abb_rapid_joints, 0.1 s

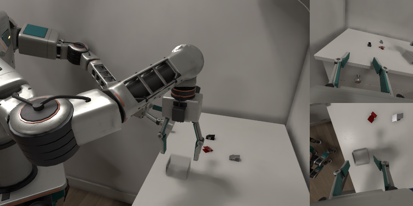R joints 71 64 -56 88 -146 126 110, 566 -523 80, 0 0 -100, 71 -71 0, 87. L joints 81 -10 -111 62 -1 -35 -65, 689 -272 26, 67 -67 -30, -71 -71 0, 85. Torso joints 233. Camera 264 -975 485, 40 82 -42, 90 -44 0
T_ROB_R: MoveAbsJ [71.0,64.1,-55.8,87.9,-145.7,125.9,110.2], vmax, fine, tool0;
T_ROB_R: g_MoveTo 87.4;
T_ROB_L: MoveAbsJ [80.6,-10.2,-111.4,62.2,-1.3,-34.7,-65.2], vmax, fine, tool0;
T_ROB_L: g_MoveTo 84.8;
Set_torso [232.9];

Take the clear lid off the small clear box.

T_ROB_R: MoveAbsJ [70.3,64.1,-55.6,87.9,-145.6,125.2,110.5], vmax, fine, tool0;
T_ROB_L: MoveAbsJ [80.8,-10.3,-111.6,62.2,-0.8,-34.8,-65.4], vmax, fine, tool0;
